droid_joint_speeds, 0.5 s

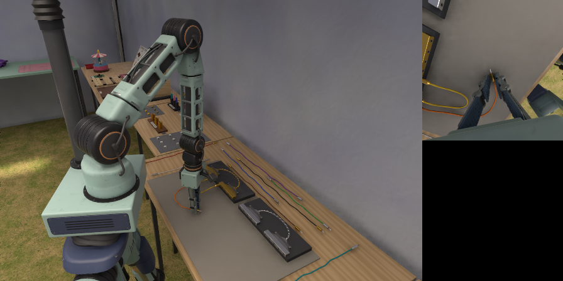R joints -42 48 -1 135 -5 -3 70, 257 203 26, 0 0 -100, -39 -92 0, 16. Torso joints 446. Base. Camera 254 -689 791, 7 88 -47, 100 -8 -1

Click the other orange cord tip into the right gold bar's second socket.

[0.03, 0.00, 0.02, 0.00, -0.01, -0.01, -0.01, 1.00, 0.000, 0.000, 0.000, 0.000]
